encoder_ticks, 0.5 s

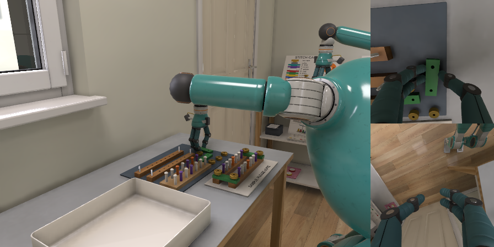R joints 130 113 -72 127 120 -104 -43, 347 -348 245, 0 0 -100, 0 100 0, 30, tips 0 -24 145, 12 23 147, -12 23 147. L joints 111 62 -85 93 -86 79 -24, 560 185 23, 0 1 -100, 20 -98 -1, 23, tips 0 20 146, 12 -20 146, -12 -20 147. Torso joints 358. Base. Camera -333 922 445, 78 -57 -27, -60 -80 -2
3532,3330,1223,3493,3409,869,1562,30,0,-24,145,12,23,147,-12,23,147,3312,2753,1084,3101,1067,2943,1780,23,0,20,146,12,-20,146,-12,-20,147,358,0,0,2048

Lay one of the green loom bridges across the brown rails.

3532,3330,1224,3493,3409,869,1562,30,0,-24,145,12,23,146,-12,23,146,3339,2771,1101,3105,1091,2980,1778,6,0,3,139,12,-7,142,-12,-7,143,358,0,0,2048
